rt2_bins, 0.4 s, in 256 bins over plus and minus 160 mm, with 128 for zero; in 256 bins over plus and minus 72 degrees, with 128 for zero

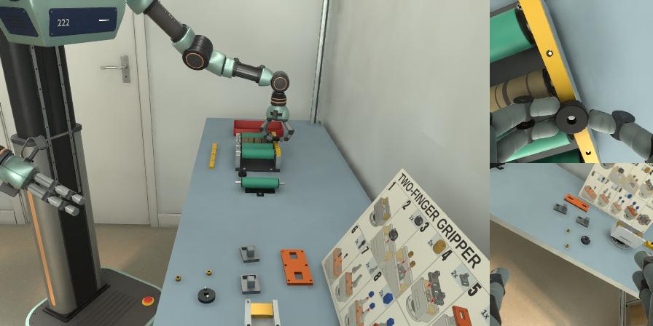R 387 -327 1003, 71 42 -56, 68 -60 41, 126, tips 0 -75 146, 12 74 147, -12 74 147. L 489 542 875, 0 0 -100, 100 8 0, 25, tips 0 23 129, 12 -19 130, -12 -19 131. Base. Camera 989 -798 1406, -39 83 -41, 90 44 3

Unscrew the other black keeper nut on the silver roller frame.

0 128 128 128 128 128 128 0 128 128 128 128 128 128 128 128 128 128 128 128 128 128 46 191 128 129 128 128 125 128 128 126 128 128 128 128
